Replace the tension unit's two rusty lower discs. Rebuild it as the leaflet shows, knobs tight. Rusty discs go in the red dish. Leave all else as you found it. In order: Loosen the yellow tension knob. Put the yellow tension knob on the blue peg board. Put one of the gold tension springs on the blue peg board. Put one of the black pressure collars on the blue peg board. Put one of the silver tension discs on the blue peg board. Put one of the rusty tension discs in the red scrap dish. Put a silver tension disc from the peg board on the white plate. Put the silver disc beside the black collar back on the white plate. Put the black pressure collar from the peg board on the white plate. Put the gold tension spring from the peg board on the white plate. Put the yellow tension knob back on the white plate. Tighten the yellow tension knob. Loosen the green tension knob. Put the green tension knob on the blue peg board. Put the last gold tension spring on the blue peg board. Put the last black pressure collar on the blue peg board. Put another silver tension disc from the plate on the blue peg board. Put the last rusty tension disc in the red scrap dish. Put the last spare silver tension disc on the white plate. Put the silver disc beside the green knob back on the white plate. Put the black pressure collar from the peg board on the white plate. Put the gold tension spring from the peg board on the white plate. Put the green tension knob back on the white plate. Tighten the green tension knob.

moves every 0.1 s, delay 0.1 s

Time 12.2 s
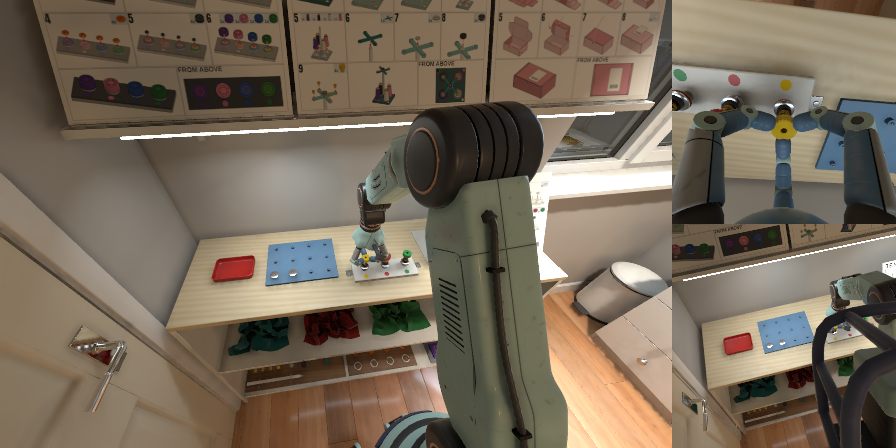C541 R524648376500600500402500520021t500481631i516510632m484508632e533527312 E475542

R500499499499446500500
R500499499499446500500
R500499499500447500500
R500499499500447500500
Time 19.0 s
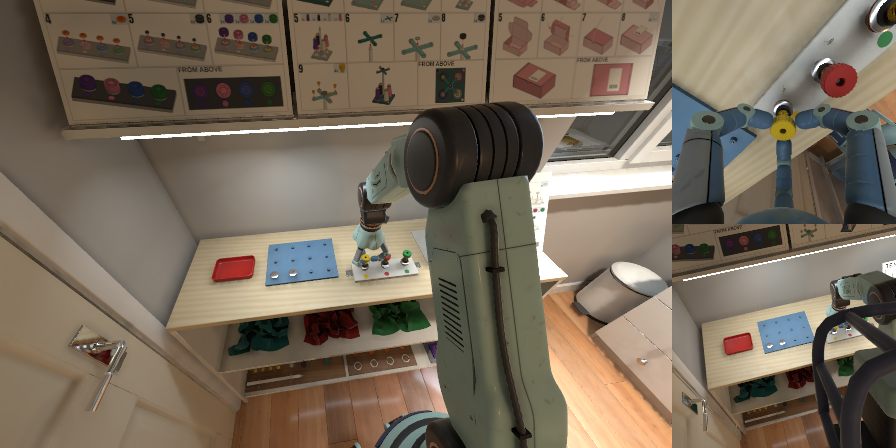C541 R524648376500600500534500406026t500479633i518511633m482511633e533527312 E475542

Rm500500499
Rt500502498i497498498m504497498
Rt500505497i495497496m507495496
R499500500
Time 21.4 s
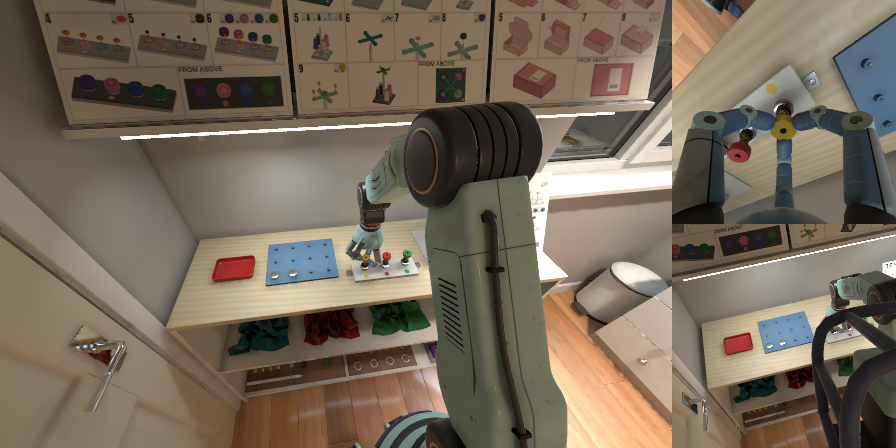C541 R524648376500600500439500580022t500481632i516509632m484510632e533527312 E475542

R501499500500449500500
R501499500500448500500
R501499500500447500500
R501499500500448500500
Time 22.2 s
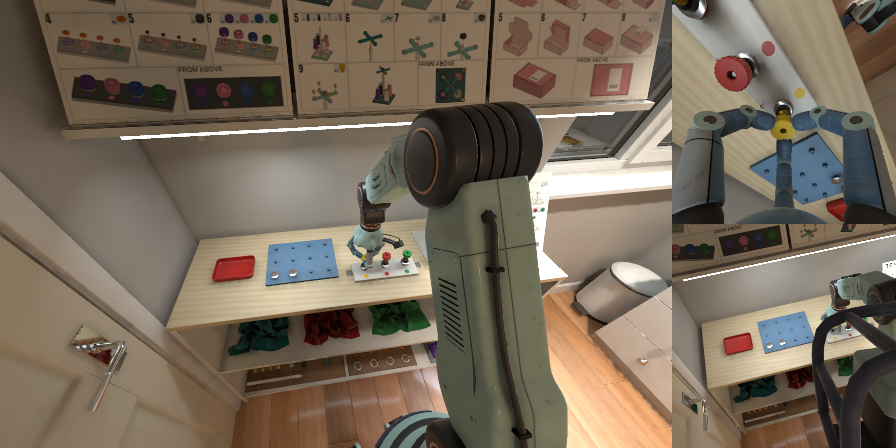C541 R524648376500600499420500440022t500481632i515509632m484510632e533527312 E475542

R501499501500449500500
R500499500500449499500
R500499500500460499500i493493494m508494495
R500499500500481500500
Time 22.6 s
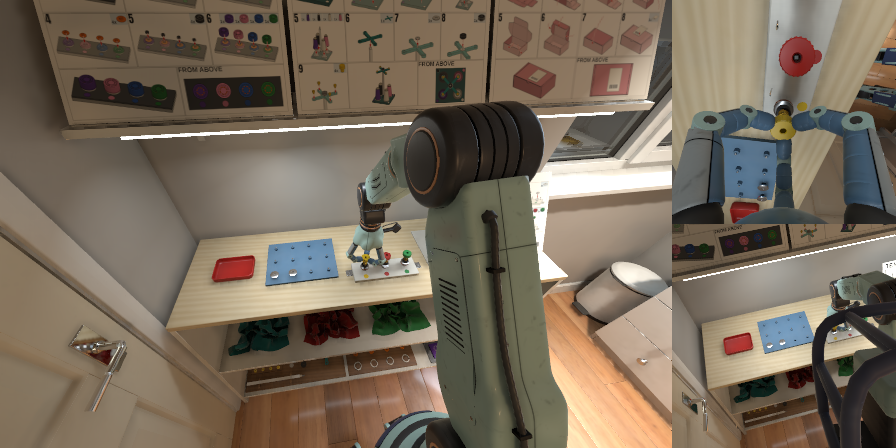C541 R524648376501600500483500401022t500481632i515509632m484509632e533527311 E475542

Rt500504498i494494495m507495496
Rt500503498i495496496m506497497
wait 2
Rt500503498i496497497m504497497
Rt500501499i499499499m502499499
Rt500499500i501500500m499500500
Rt500497500i503501500m497502500
Rt500496500i504502500m496502500
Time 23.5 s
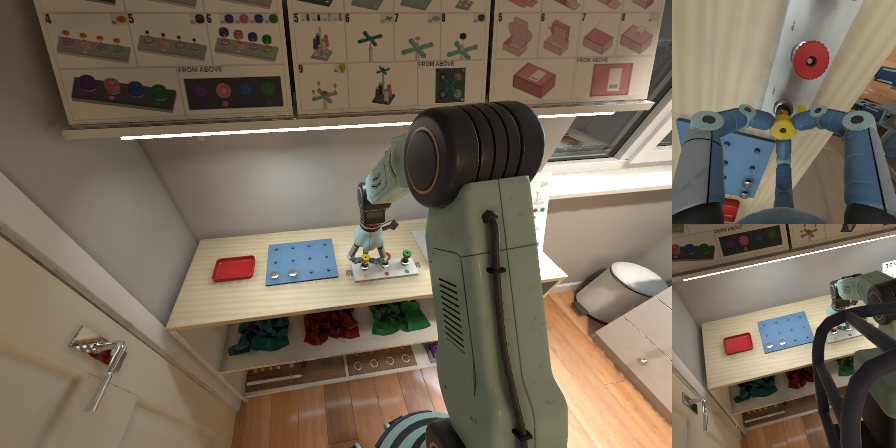C541 R524648376500600500492500400024t500479632i517509632m483510633e533527311 E475542

hold
Rm498501500
Ri501501500
R500500500500504500500i501501500
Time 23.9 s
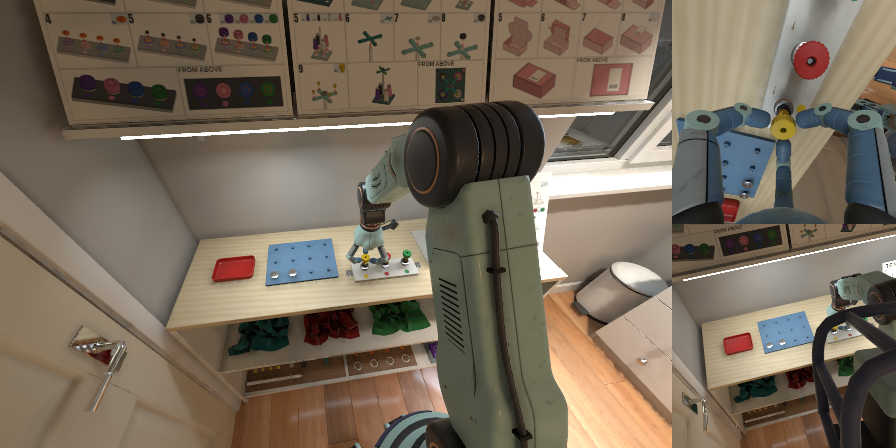C541 R524647376500600500492500400032t500475632i520511632m479512633e533527311 E475542

R500500500500522500500
R500500501500541500500
R500501501500550500500
R500501500500552500500
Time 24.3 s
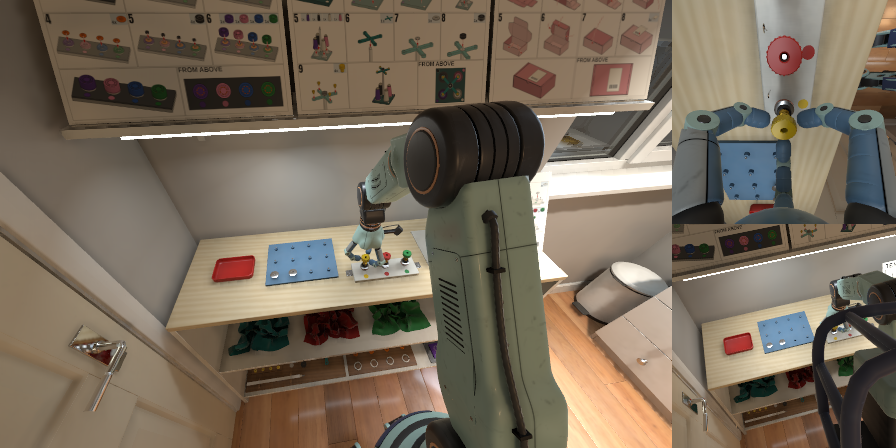C541 R524648376501600500444500417033t500475632i521512633m479512633e533527312 E475542

R500500500500552500500
R500500500500552501500
R499500501500552501500
R500500501500552500500
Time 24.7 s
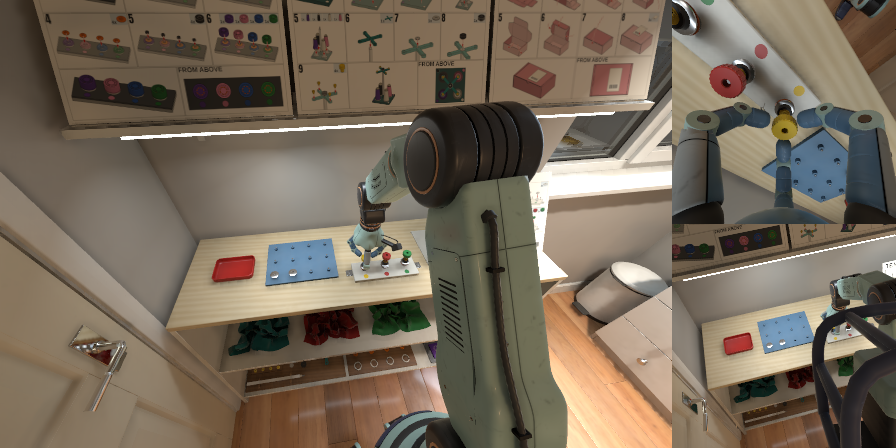C541 R524648376500600500404500470033t500475632i521512633m479512633e533527312 E475542

R500501500500552500500
R500501499500552500500
R500500500500551500500
R500500500500552500500
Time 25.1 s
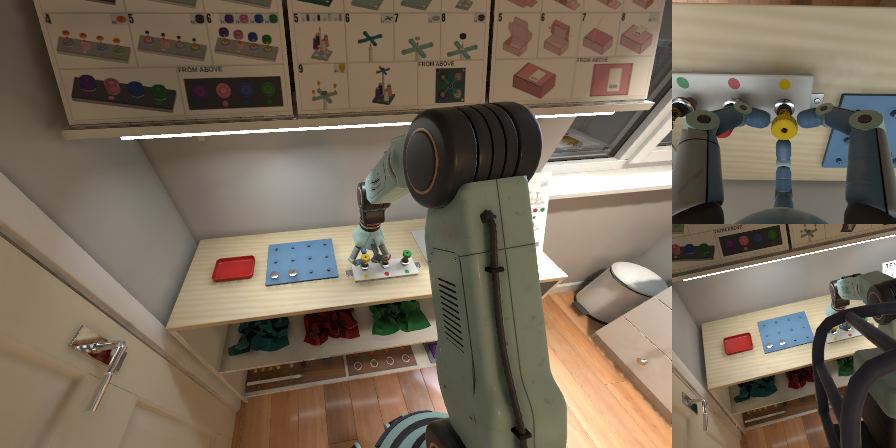C541 R524648376501600500411501546033t500475632i521512633m479512633e533527312 E475542

R500500500500552500500
R500500500500552501500
R500500500500551501500
R500500500500552500500
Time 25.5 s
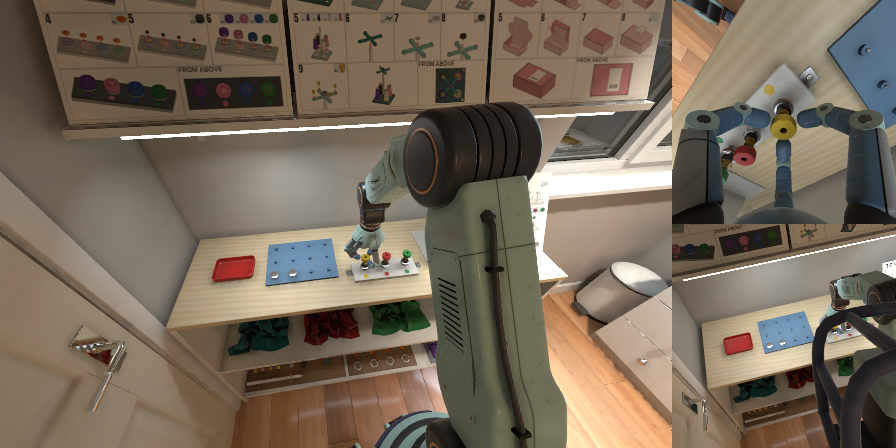C541 R524648376500600500480500598033t500475632i521512633m479512633e533527312 E475542

R500500500500551500500
R500500500500551500500
R500500500500552500500
R500500500500552500500
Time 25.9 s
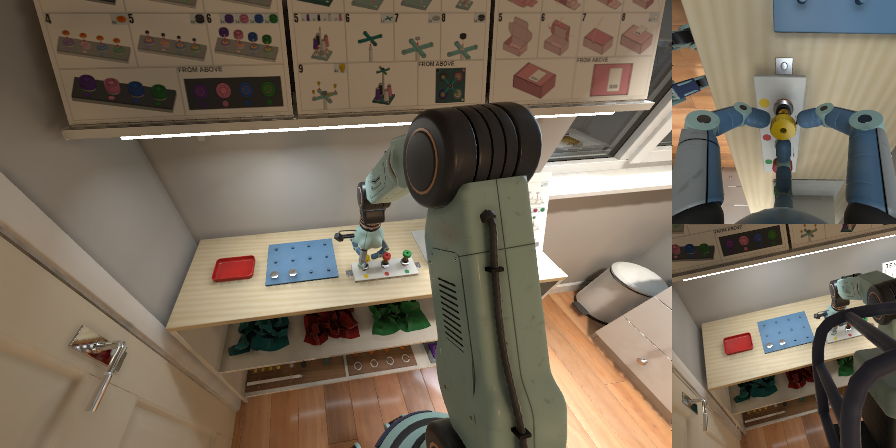C541 R524648376500600499555500584033t500475632i521512633m479512633e533527312 E475542

R500500500500551500500
R500500500501551500500
R500500500501552500500
R500500500500551500500
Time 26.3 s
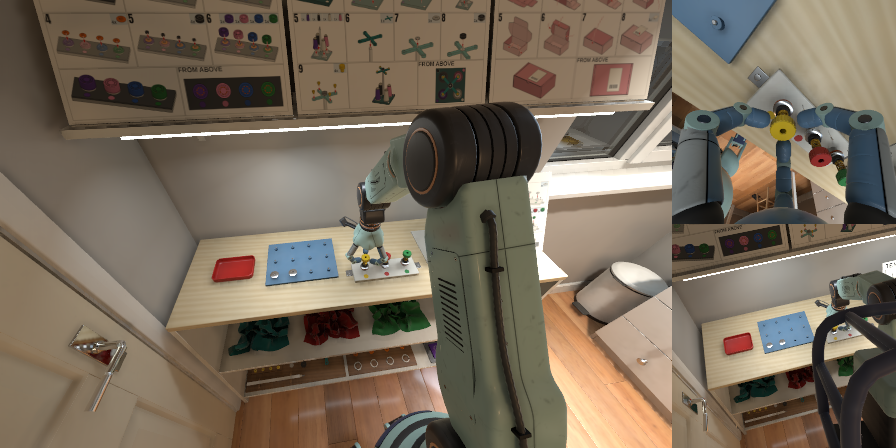C541 R524648376501600500595499531033t500475632i521512633m479512633e533527312 E475542

R500500500500552500500
R500500500500552500500
R500500500500551500500
R500500500500552500500
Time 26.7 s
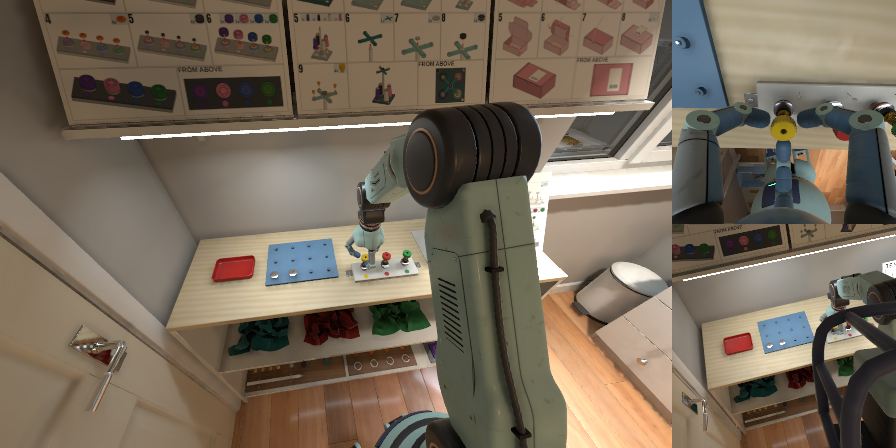C541 R524648376501600499589499455033t500475632i521512633m479512633e533527312 E475542

R500500500500552500500
R500500500501548500500
R500500500501529500500
R500500500500511500500
